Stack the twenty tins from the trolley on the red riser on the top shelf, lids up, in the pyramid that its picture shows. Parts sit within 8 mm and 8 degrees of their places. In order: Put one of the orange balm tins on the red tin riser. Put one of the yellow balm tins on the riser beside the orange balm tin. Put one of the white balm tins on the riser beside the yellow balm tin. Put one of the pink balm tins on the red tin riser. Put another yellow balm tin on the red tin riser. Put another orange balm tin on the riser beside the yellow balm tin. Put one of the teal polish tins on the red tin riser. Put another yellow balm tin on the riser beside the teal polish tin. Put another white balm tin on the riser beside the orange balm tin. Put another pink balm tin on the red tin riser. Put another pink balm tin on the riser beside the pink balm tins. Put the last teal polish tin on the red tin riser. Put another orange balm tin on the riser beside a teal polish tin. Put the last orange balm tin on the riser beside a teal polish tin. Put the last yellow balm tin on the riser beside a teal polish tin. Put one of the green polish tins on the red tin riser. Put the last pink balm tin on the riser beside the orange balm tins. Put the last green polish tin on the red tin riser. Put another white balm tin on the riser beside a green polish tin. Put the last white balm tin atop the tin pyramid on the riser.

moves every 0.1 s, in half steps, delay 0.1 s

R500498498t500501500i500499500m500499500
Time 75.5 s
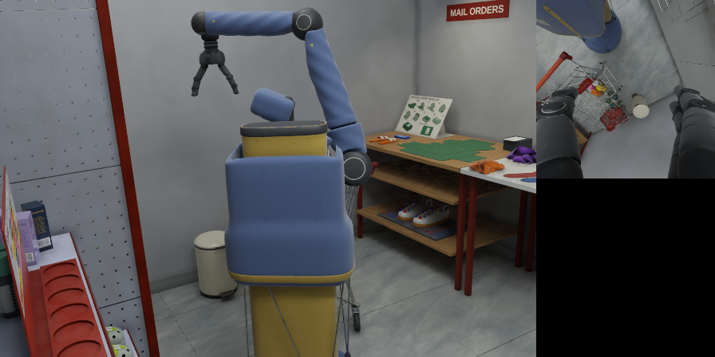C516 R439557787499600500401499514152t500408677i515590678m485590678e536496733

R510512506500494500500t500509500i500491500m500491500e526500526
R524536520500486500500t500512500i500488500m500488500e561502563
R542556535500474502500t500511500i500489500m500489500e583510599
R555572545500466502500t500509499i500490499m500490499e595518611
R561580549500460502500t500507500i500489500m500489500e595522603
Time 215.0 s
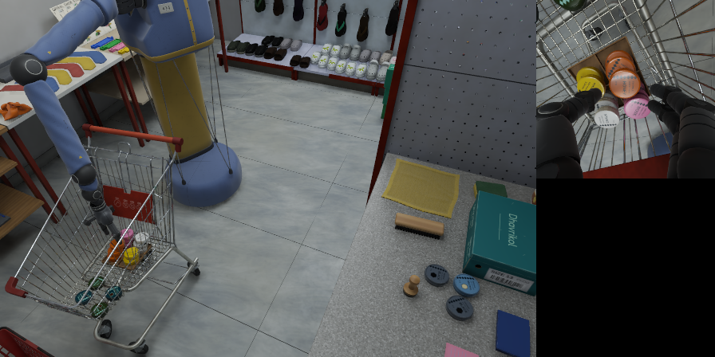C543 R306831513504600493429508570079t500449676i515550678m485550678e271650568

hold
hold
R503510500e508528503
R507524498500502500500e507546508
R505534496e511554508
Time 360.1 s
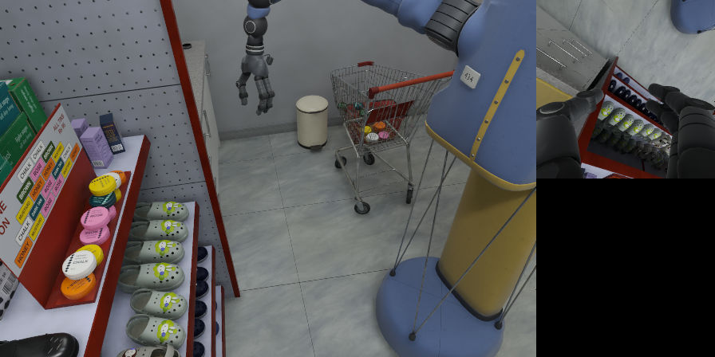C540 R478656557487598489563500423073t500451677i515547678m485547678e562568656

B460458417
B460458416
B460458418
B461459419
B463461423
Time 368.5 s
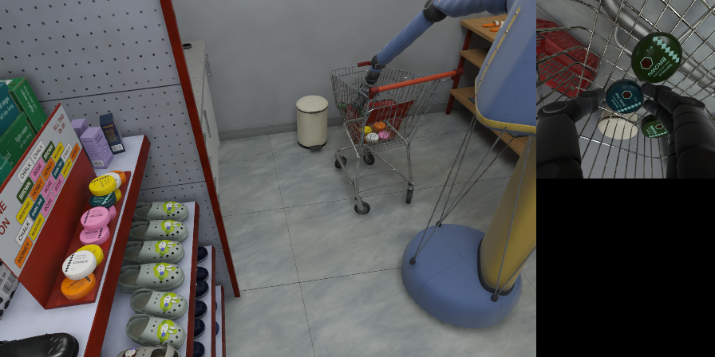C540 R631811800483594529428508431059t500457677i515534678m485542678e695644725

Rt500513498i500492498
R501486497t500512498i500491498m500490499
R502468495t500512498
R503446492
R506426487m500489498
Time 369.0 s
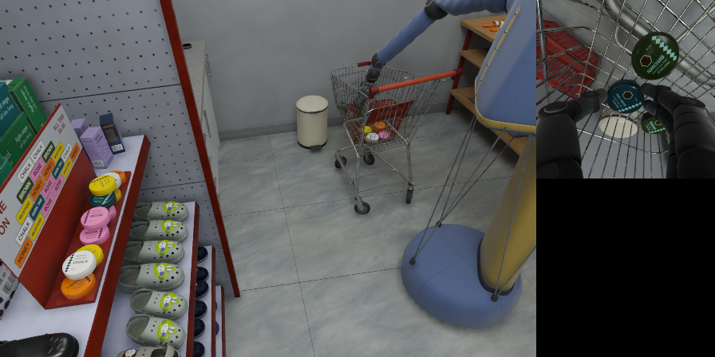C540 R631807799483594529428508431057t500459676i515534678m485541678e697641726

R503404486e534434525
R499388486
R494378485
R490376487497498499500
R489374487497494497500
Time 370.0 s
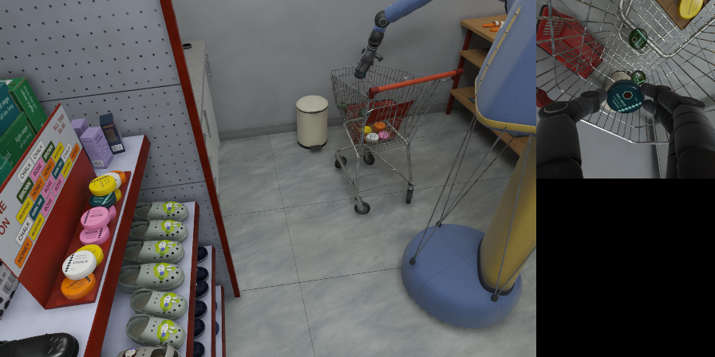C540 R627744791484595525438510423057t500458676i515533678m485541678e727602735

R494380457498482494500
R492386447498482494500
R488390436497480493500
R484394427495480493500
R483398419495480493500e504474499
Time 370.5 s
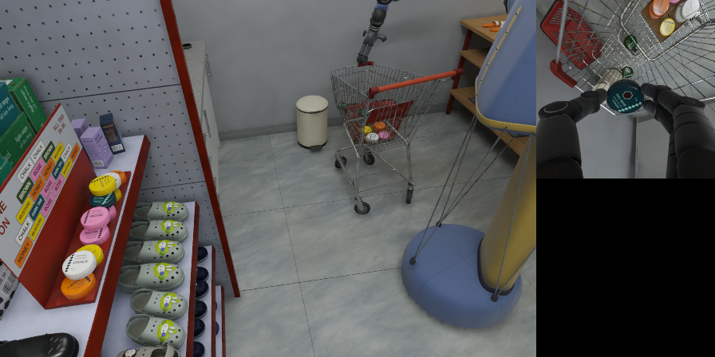C540 R624715777484596521453511413057t500458676i515533678m485541678e737595734

R484404414495480493500e496474500
R482408410495480493500e489476500
R483412408495480493500e487482501
R481412407498480494500e487478501
R480414405496480495500
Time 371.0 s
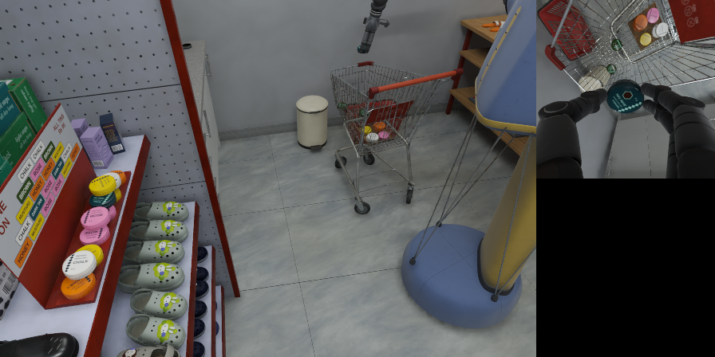C540 R620691754485598516470511405057t500458676i515533678m485541678e738589734

R479416403496480495500
R479418403496480495500
R481424407496482495500
R483430412496486495500e468470500
R483436419496486495500e467460498
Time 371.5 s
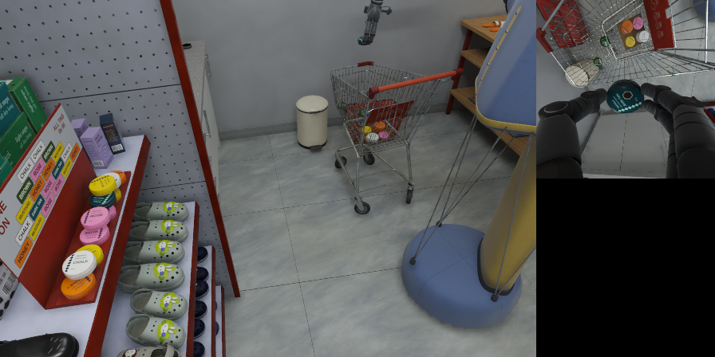C540 R614671730485598511486509401057t500458676i515533678m485541678e732582734

R482434417497486497500e466446494
R482432415497488497500e465438492
R484438420497490497500e467442492
R487450434497492497500e473450491
R493470460497494499500e486468492
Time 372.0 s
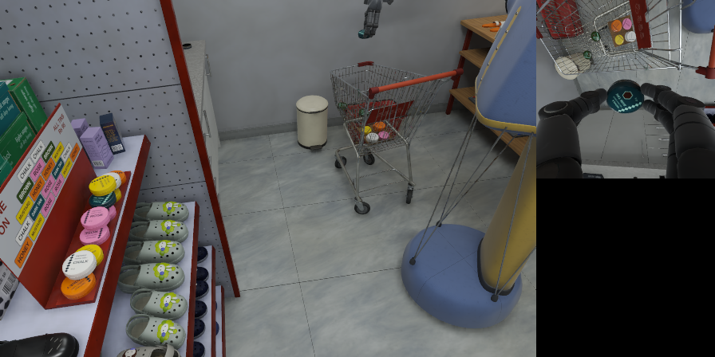C540 R609656710486599508497508400057t500458676i515533678m485541678e723567732

hold
hold
R501496497
hold
hold
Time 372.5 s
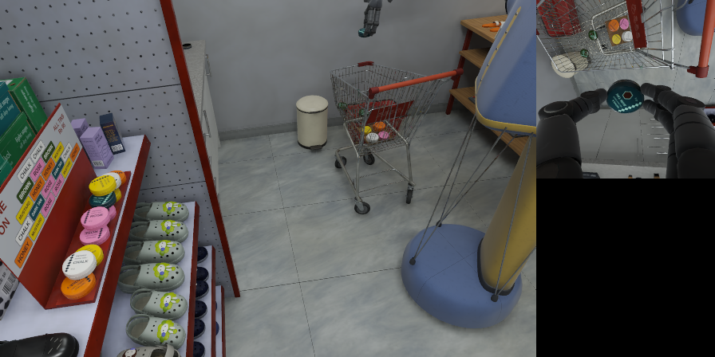C540 R609655709486599507498507400057t500458676i515533678m485541678e722565732

hold
R502496493
hold
hold
hold
B500501501
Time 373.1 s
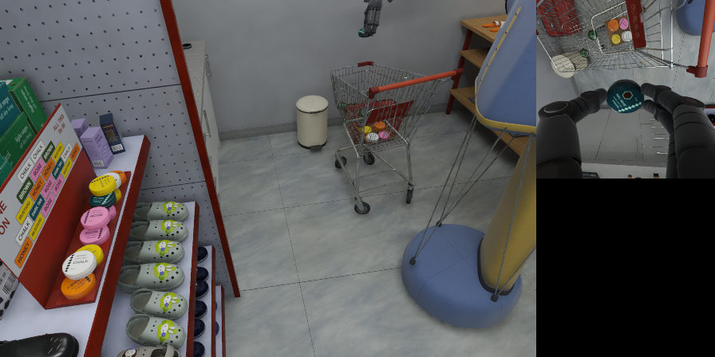C540 R609655708486599507498507400057t500458676i515533678m485541678e722565732

B503503507
B507508516
B511513526
R493498494 B515517535
B519521545
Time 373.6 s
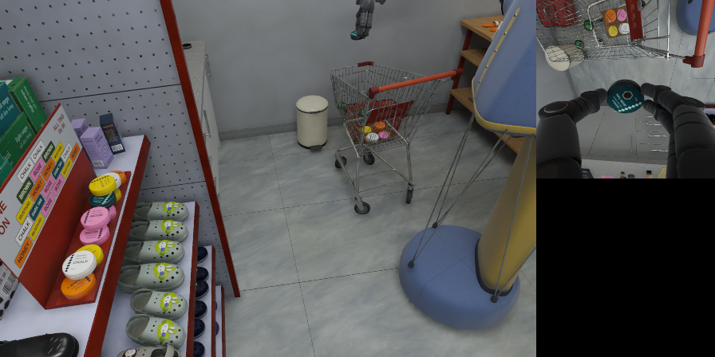C540 R594655700486599506504506400057t500458676i515533678m485541678e709565730

B522526553
B524529559
B527532565
B529536572
B530538576
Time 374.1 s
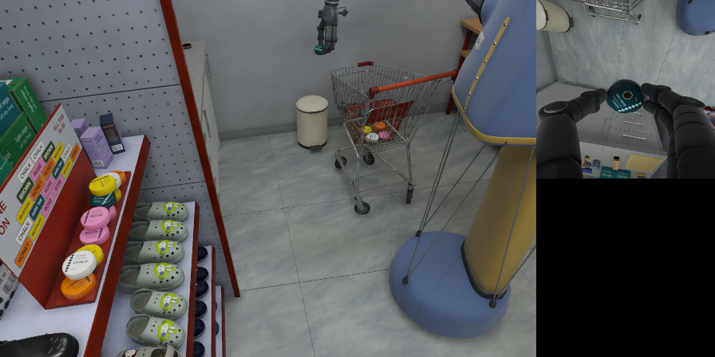C540 R539655655485599502527507404057t500458676i515533678m485541678e640565711

B532540580
B533541582
B533541583
B533541583
B533541582
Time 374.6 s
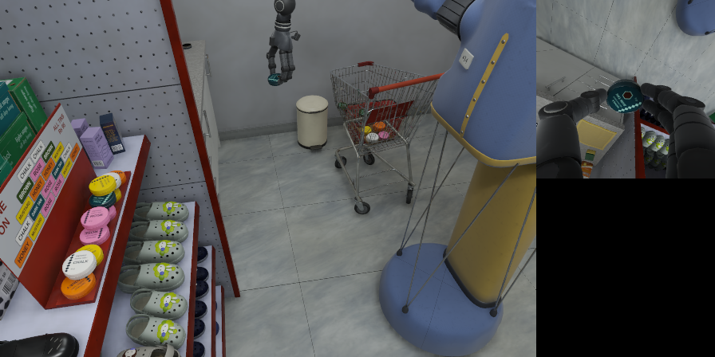C540 R487655582485599498555507417057t500458676i515533678m485541678e567565666

B532539579
B531538577
B528535571
B527533566
B525530560
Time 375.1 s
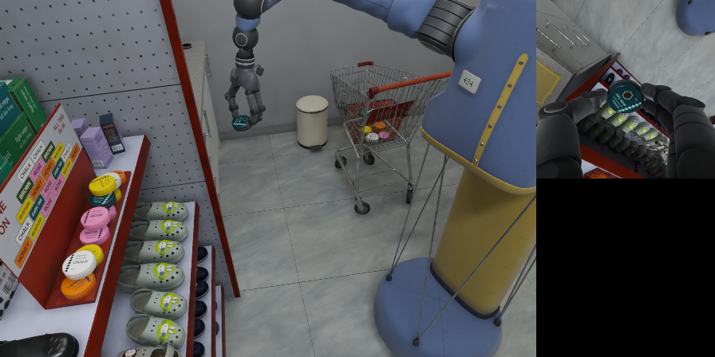C540 R463655512486599494574507433057t500458676i515533678m485541678e524565619

B521526552
B518522545
B515517535
B511513527
B507508517
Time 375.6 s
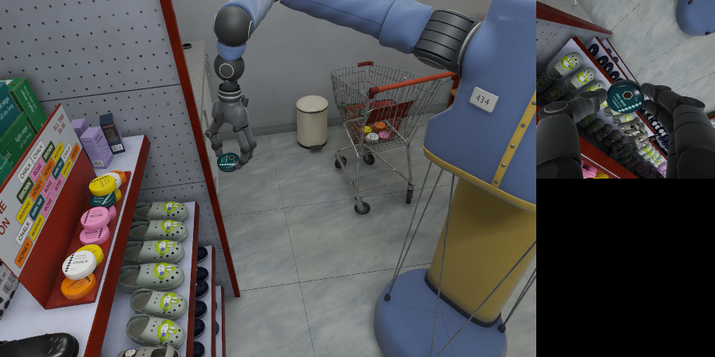C540 R457655460487599492585507447057t500458676i515533678m485541678e495565570

B503503508
hold
hold
hold
hold
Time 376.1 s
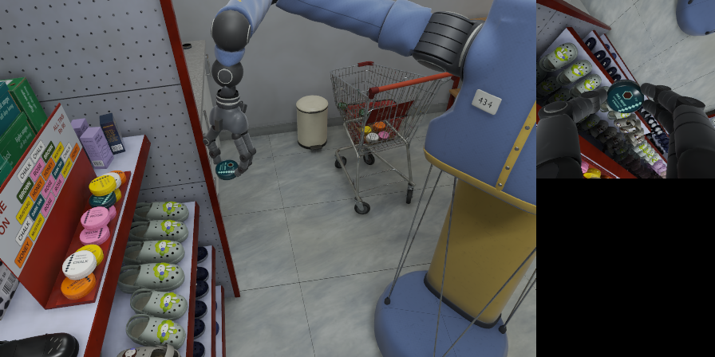C540 R457655457487599491585507449057t500458676i515533678m485541678e493566567

R503496497
hold
R502496499
R489490483e497480486
R473482463e491458461
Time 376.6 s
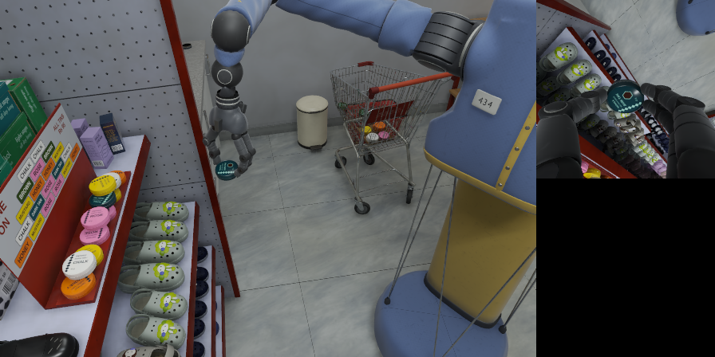C540 R456655456487599491585507449057t500458676i515533678m485541678e493565567

R458474443e483458445
R449472430e477466430
R438470423499498503500e476470423
R432466419e476472417
R429464418e476474413
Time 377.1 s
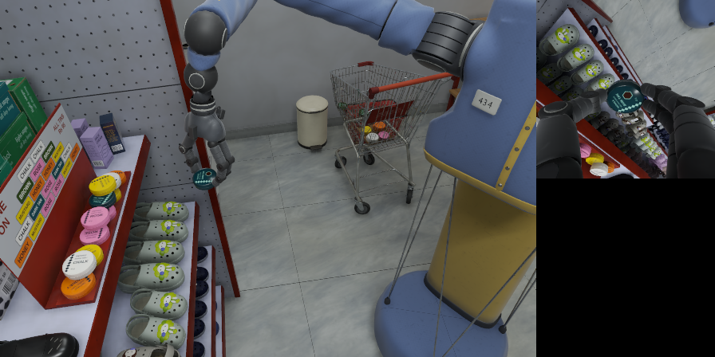C540 R439648437487599491586507449057t500458676i515533678m485541678e486552545

R427468417498500505500e479478407
R422468417e481484407
R424470420e484486403
R420472422498498505500e485488401
R416476423e487492396
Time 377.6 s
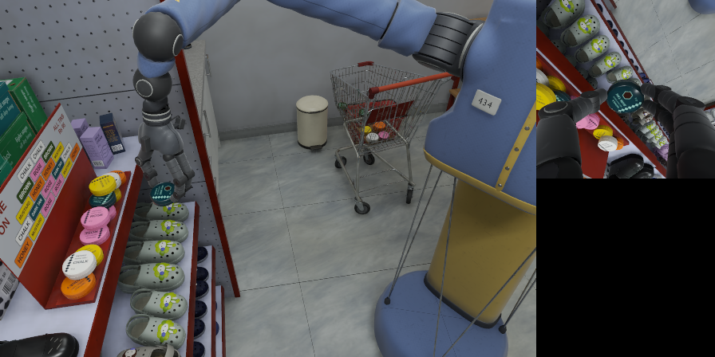C540 R417641416486599490586507450057t500458676i515533678m485541678e481546519

R414480428e488502393
R413482431e492506387
R411490436498500505500e494514386
R412496444e497520387
R419508459500498504500
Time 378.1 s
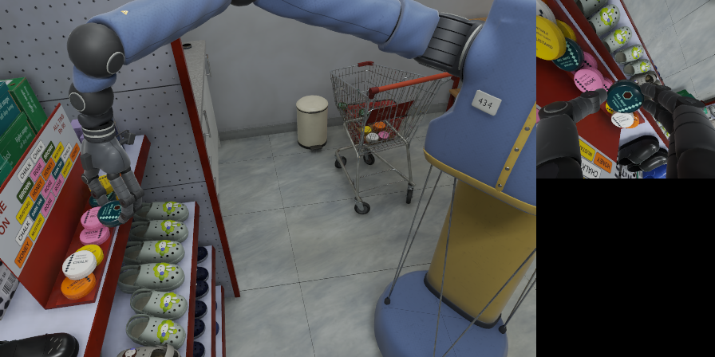C540 R393639399486598489586507450057t500458676i515533678m485541678e479547489

R433514471
R451522485
R470522495
R487514501
hold
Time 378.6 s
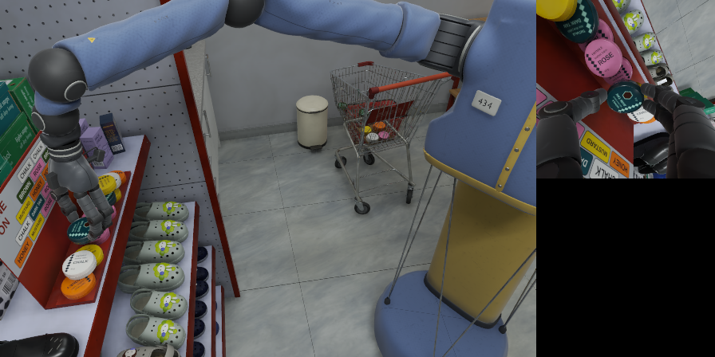C540 R380644394485598489587508451057t500458676i515533678m485541678e478552475

hold
hold
hold
hold
R504498499
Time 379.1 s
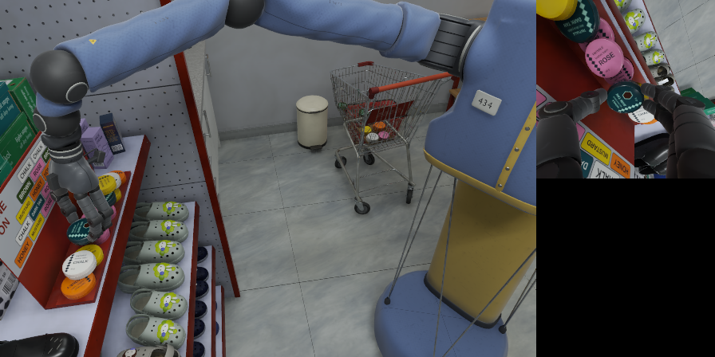C540 R380645394484598489587508451057t500458676i515533678m485541678e478553475

R504498499
R504496499
hold
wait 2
R505506502499500498500
R505518502
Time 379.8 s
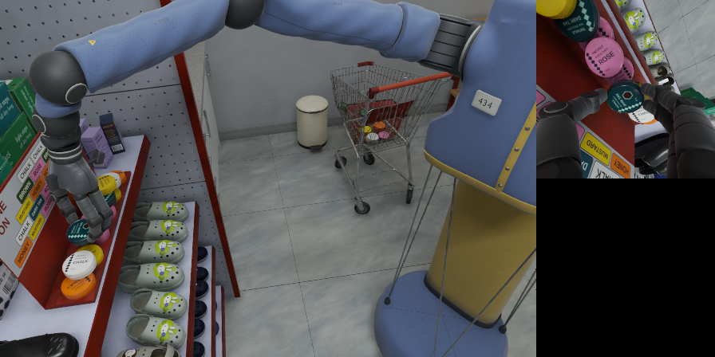C540 R380645394484598489587508451057t500458676i515533678m485541678e478554475

R503524503499500498500
R504522500499500498500
R504518500
R506512500
R504504500
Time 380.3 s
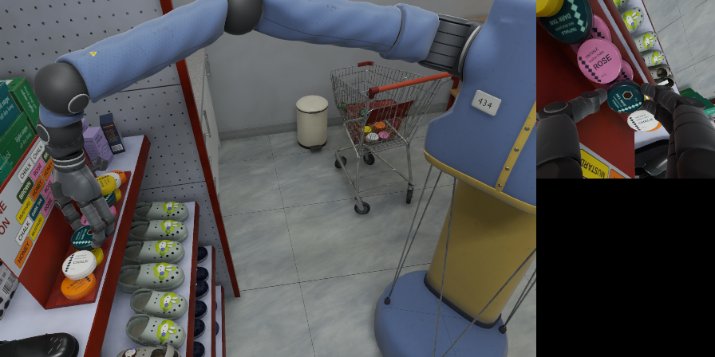C540 R380651394486598489587506451057t500458676i515533678m485541678e477557475

hold
hold
R504498500t500508499i500493499m500492499
Rt500503500i500498500m500497500
Rt500499500i500501500m500501500
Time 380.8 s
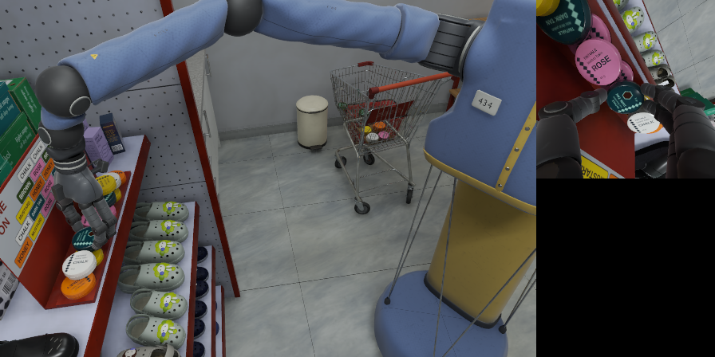C540 R380652394486598488587506451057t500458676i515533678m485541678e477557475

Rt500498500i500502500m500502500
Rt500497500i500504500m500504500
Rt500496500i500504500m500504500
Rt500495500i500512500m500505500
Rt500497500i500510500m500502500
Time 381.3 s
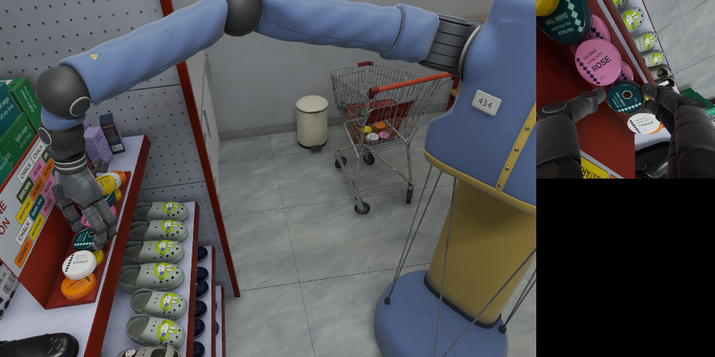C540 R380652394486598489587506451064t500454677i515537678m485545678e477557475

Rm500501500
hold
hold
hold
R506478500
R509458501
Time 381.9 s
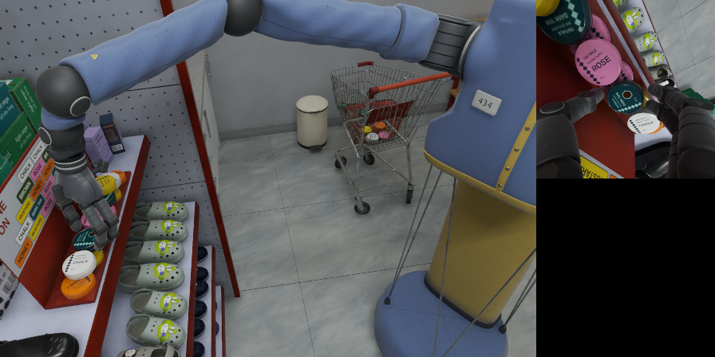C540 R380652394486598489587507451073t500452677i515546678m485547678e477557475

R522438502
R543434507
R575444516499502498500e505462556
R599462528
R608482546499500496500
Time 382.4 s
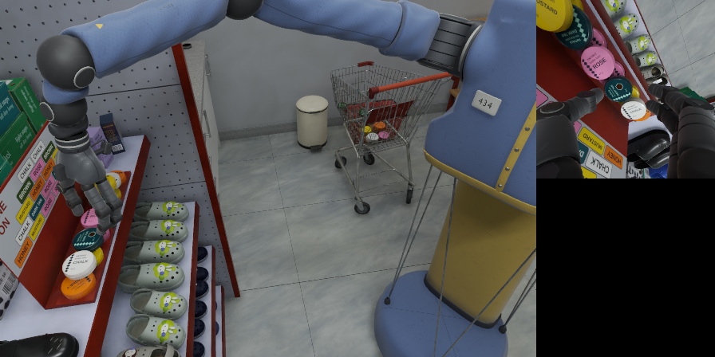C540 R391638396486598488586507450073t500452677i515546678m485547678e479546490

R607502564
R601516576e501510618
R596522581500500494500e506516614
R593524584e508524613
R590528587500500494500e509532610
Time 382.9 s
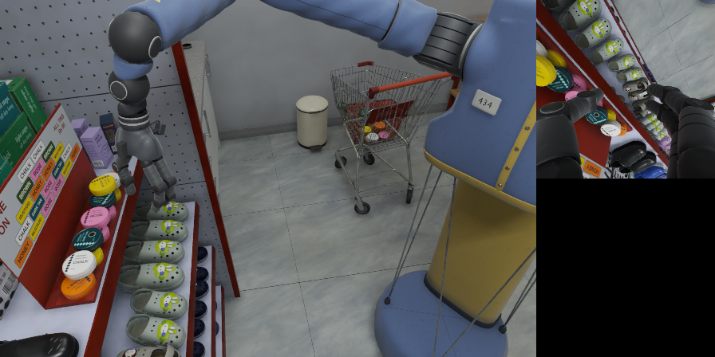C540 R418640414487598487586505450073t500452677i515546678m485547678e481548523

R587530591498500494500e513534611
R585532591e519536609
R583530590500500494500
R583532592
R575532589500500496500
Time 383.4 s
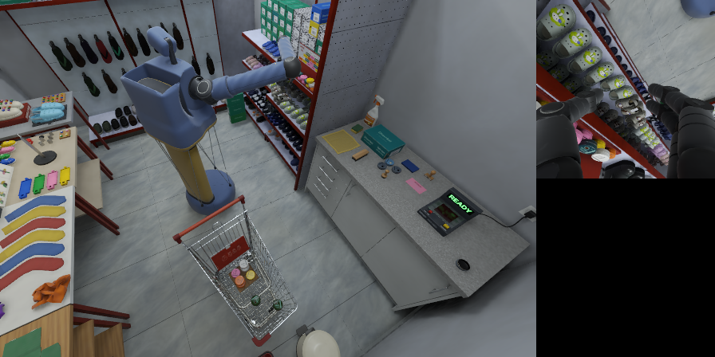C553 R539746699505598517401502516073t500452677i515546678m485547678e536656574

R463530398e505548404
R470524414498500504500e500536420
R476518432
R484512460
hold
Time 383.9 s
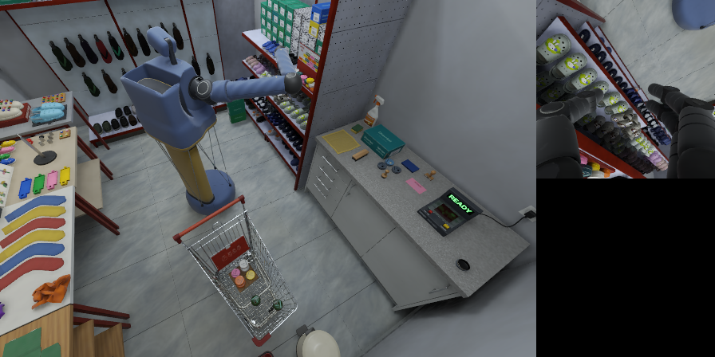C553 R531753676504598517401501516073t500452677i515546678m485547678e536665555

hold
hold
hold
B498499496
B495496487
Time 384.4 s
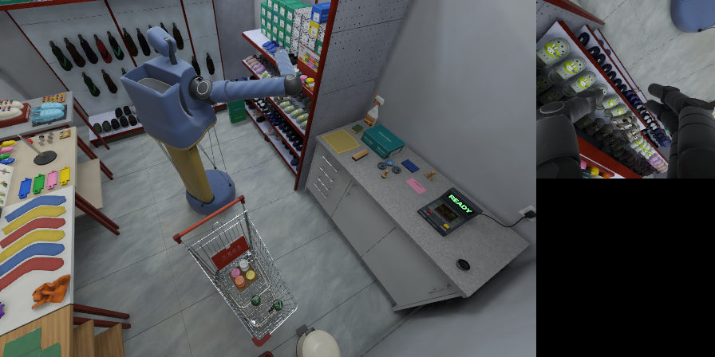C553 R531754676503599517401500516073t500452677i515546678m485547678e536664554

B491492477
B487489468
B482487459
B479484451
B476482443
